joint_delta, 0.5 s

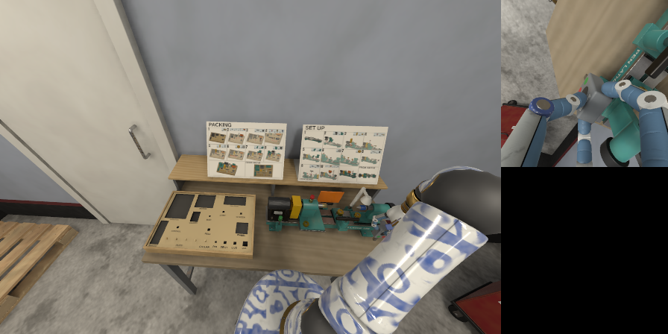R joints 49 33 0 97 1 49 -50, 385 -365 170, 2 0 -100, 100 2 2, 30, tips 0 -5 145, 28 16 146, -28 16 146. Torso joints 579. Base. Head 4 42. Camera 24 157 810, 74 5 -67, 7 -100 0

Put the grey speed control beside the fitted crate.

R390388514695498419624485t500511494i476491490m524492490 B500500500
